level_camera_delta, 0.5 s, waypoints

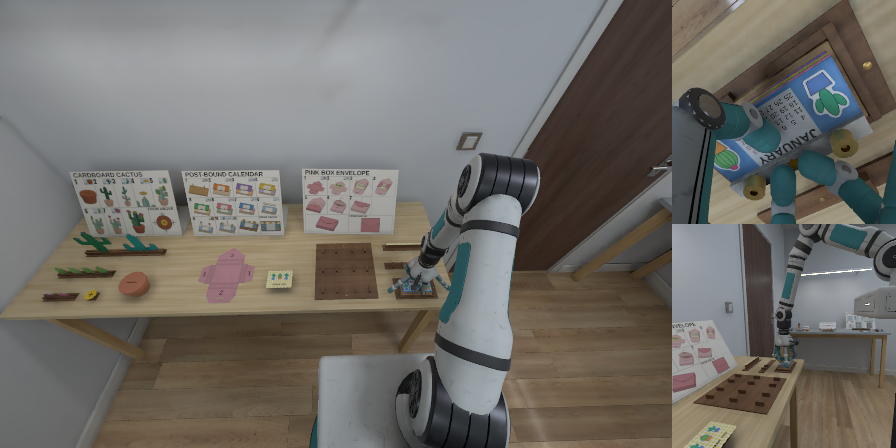R 317 906 486, 0 100 0, -5 0 100, 19, tips 0 -18 133, 113 -37 129, 11 14 132, -11 14 132, -111 -36 131. Base. Camera 936, 0 75 66, 100 0 0

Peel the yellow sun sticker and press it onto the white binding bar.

R500496496500500500518t500493500i500500500m506509501r496509501l498499498 B500500500
